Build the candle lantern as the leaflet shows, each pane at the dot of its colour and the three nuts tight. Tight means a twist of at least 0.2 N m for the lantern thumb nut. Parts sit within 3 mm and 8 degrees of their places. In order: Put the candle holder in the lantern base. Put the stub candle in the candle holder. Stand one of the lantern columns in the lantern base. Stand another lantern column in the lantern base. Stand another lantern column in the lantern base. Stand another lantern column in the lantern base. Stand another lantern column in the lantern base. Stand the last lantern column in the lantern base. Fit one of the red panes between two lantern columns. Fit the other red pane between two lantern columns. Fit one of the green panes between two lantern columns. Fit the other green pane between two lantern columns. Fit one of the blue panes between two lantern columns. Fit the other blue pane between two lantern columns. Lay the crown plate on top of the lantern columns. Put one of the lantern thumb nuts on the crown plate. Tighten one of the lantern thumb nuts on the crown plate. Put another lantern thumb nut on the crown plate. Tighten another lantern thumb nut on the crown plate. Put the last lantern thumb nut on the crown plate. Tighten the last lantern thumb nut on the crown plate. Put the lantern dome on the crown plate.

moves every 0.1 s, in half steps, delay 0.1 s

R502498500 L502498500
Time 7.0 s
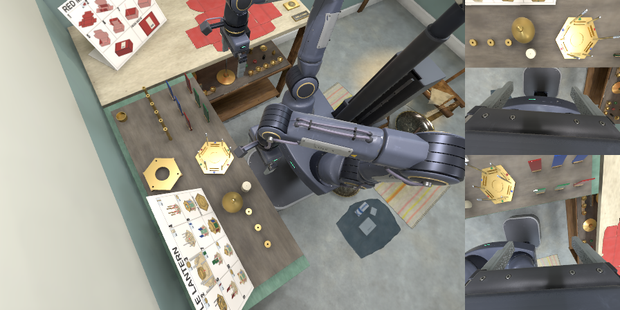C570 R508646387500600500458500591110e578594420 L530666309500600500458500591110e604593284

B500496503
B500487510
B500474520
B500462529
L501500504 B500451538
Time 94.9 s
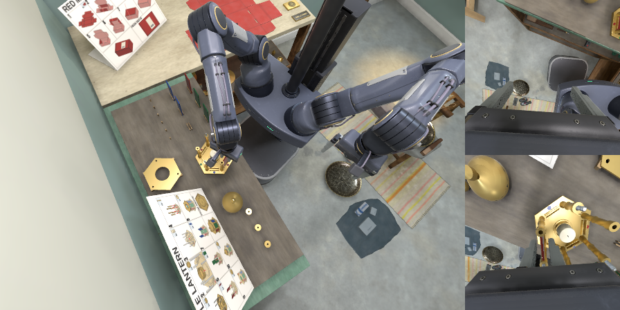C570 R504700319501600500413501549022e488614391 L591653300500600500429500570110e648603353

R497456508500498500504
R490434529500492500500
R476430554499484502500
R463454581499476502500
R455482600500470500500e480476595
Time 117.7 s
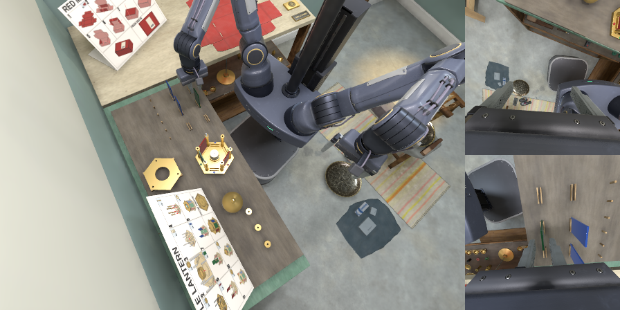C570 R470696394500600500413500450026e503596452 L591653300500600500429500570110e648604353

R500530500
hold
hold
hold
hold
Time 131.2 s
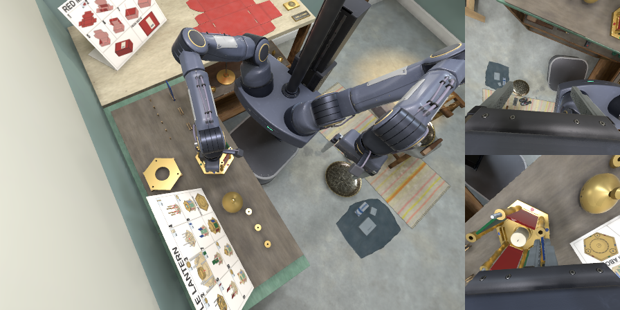C570 R492700312500600501500501400007e473632387 L591653300500600500429500570110e648604353

hold
hold
R499498502500500500515
hold
hold
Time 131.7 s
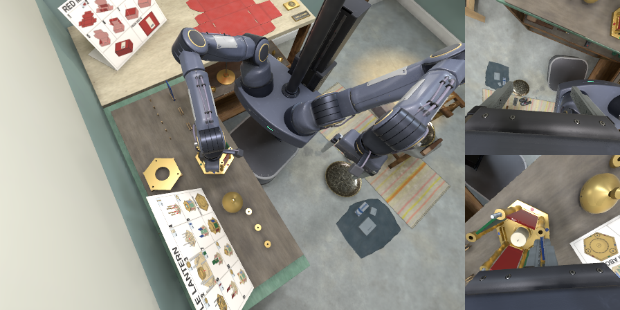C570 R492700312500600501500501400007e473632387 L591653300500600500429500570110e648604353

hold
R501492503
R501472503
R496450509497502501504
R484430531497508501500
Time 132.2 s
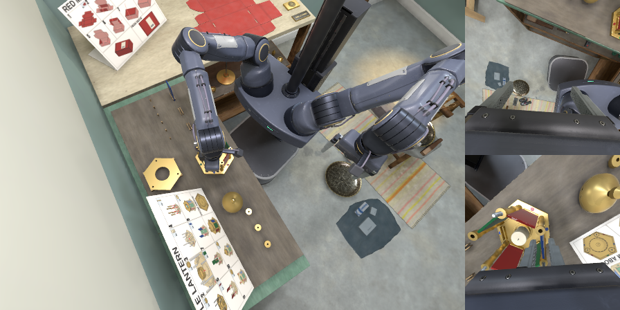C570 R492698312500600501500501400022e473631387 L591653300500600500429500570110e648604353

R470434557500518500500
R456458581501526498500e480466580
R446486596500532500500e475470596
R440500604500534500500
R443502604500532500500
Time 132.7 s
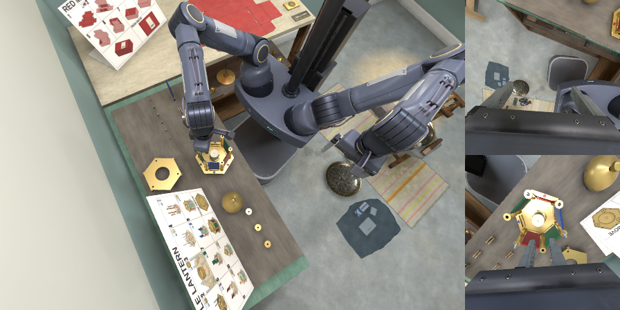C570 R483686327500600500483500401026e470622404 L591653300500600500429500570110e648604353

R444506602501532498500
R444506602501534498500
R444508599502534501500
R444508599502532501500e521478584
R444508599500532500500
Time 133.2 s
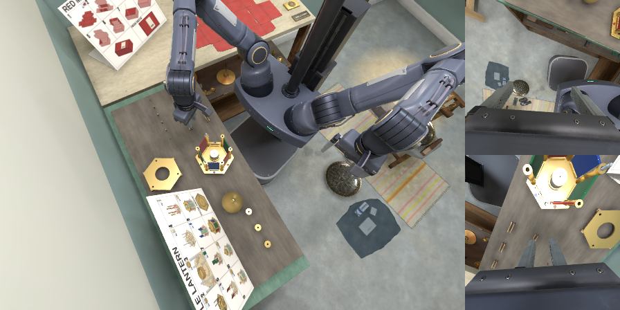C570 R468688353500600500454500411026e472613430 L591653300500600500429500570110e648604353

R442508601500532500500
R443508604500534500500
R443508604500534500500
R442508601500534500500
R445508598503532499500
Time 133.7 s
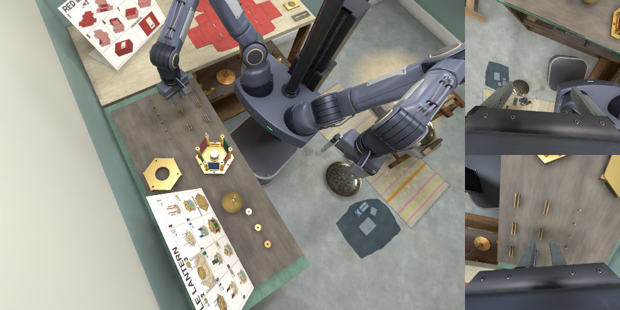C570 R453690379500600499430499428026e481607448 L591653300500600500429500570110e648604352

R447508594502530501500
R455508583500526500500
R466504562500520500500
R480502537500512500500e504502512
R492500516
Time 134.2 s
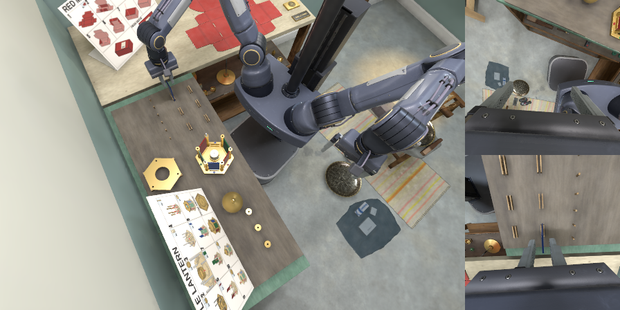C570 R440692400500600499415500448026e488604454 L591653301500600500429500570110e648604353

hold
R502498501
hold
R502506501
R503524499
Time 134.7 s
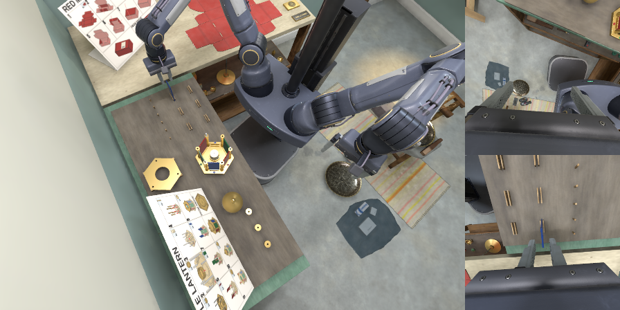C570 R439693402500600500414500449026e489604456 L591653300500600500429500570110e648604353

R503542499
R502550501500502500500
R502542501500502500474
R502522501
R502508501
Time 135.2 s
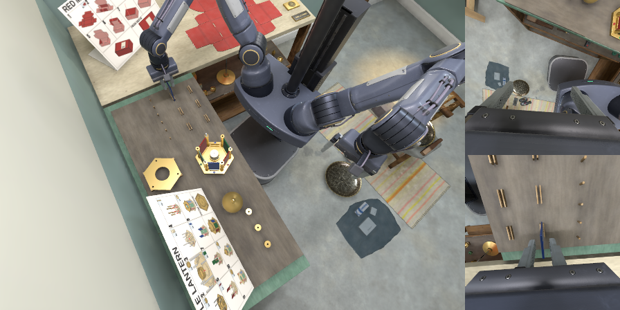C570 R439703402500600500413500450026e484607455 L591653300500600500429500570110e648604353

hold
hold
hold
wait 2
R502478501
R502456501
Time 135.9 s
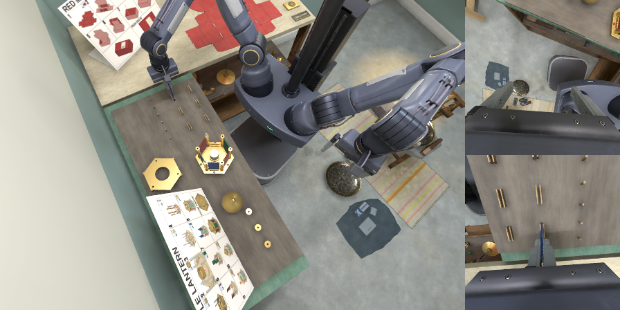C570 R439703402500600500413500450003e483608455 L591653300500600500429500570110e648604353

R502424501
R503406499
R507394493500496500500
R518402483500490500500
R539440463500478500500
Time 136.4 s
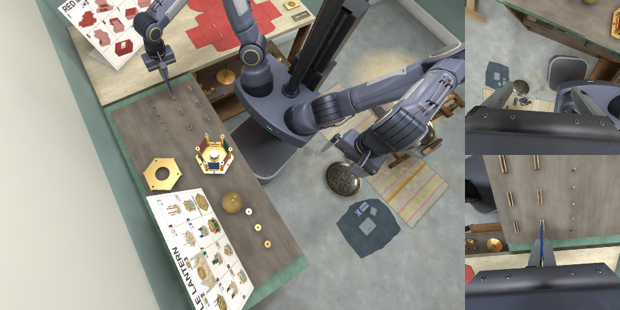C570 R440684402500600500414500449003e492602455 L591653300500600500429500570110e648604353

R556478441500468500500
R567506432500462500500e483506493
R568510430500462500500
R567512432500462500500
R568510430500462500500
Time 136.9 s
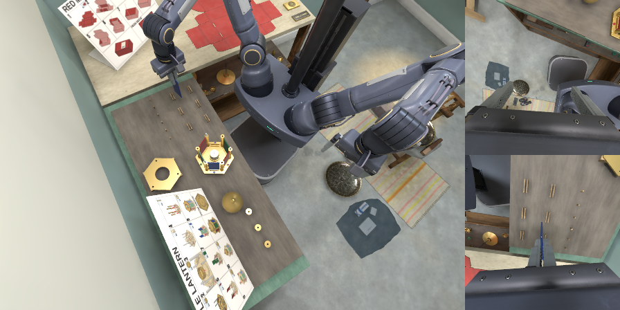C570 R453678388500600500430500428003e493601453 L591653300500600500429500570110e648604353

R568510430500462500500
R567510432498462499500
R567510432499462497500
R566510433500462500500
R568510430500462500500
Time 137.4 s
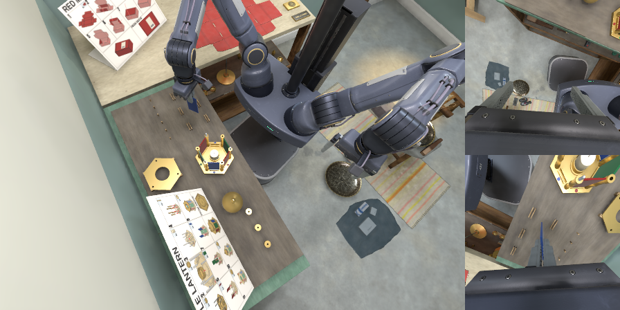C570 R471681370500600500459500409003e483605445 L591653300500600500429500570110e648604353

R568510430498462499500
R567510432498462499500e461530428
R563514434498464499500
R549538444498472499500
R534560456500482500500
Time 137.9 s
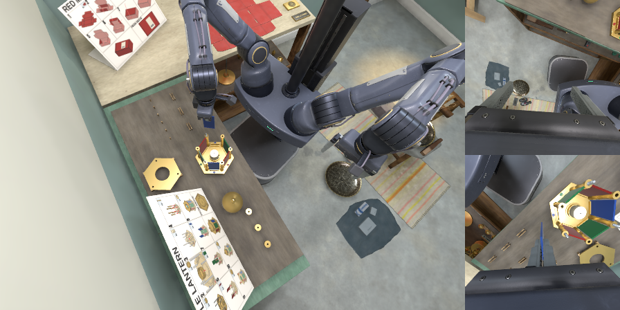C570 R488684351500600500492500400003e473612427 L591653300500600500429500570110e648603353

R515554462500492500500
R505532467
R500514478
hold
hold
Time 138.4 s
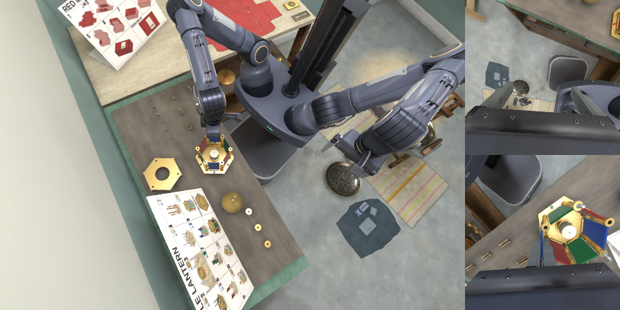C570 R492695341500600501500501400003e469619414 L591653300500600500429500570110e648603353

hold
hold
R501498503500500500506
R501500498
R501502496
R500502493
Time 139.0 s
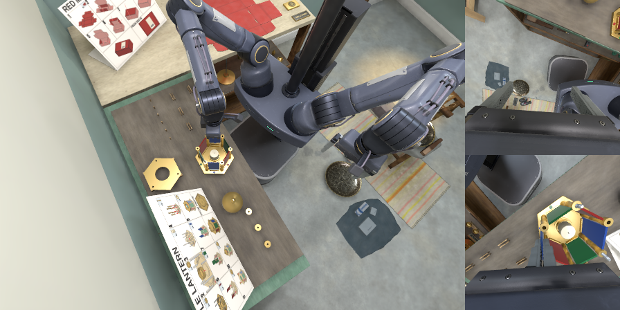C570 R492695341500600501500501400003e469619414 L591653300500600500429500570110e648603353

R500502493
R502506497
R502508501
R501510503
R501508503
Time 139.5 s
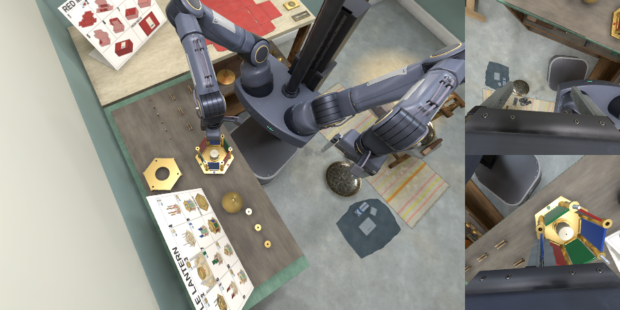C570 R492697340500600501500501400003e469620412 L591653300500600500429500570110e648603353

R501508503
R502508501
R502508501
R501508503500498500510
R499506502500498500505
